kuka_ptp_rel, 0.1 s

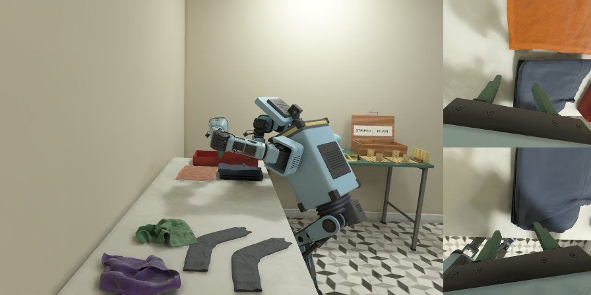R joints 139 1 -81 103 -77 95 47, 365 81 171, 8 2 -100, 84 -54 6, 68. L joints 139 46 -89 96 -73 99 -97, 525 235 170, -4 -7 -100, 51 -86 4, 64. Torso joints 313. Base. Camera -827 1708 597, 66 -72 -19, -73 -68 3

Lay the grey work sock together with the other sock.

R: PTP_REL {A1 0.27, A2 0.42, A3 1.15, A4 -0.85, A5 0.92, A6 1.31, A7 -4.82}
R: GRIP(76.2)
L: PTP_REL {A1 0.69, A2 0.13, A3 0.77, A4 0.38, A5 0.52, A6 1.15, A7 -2.09}
L: GRIP(76.1)
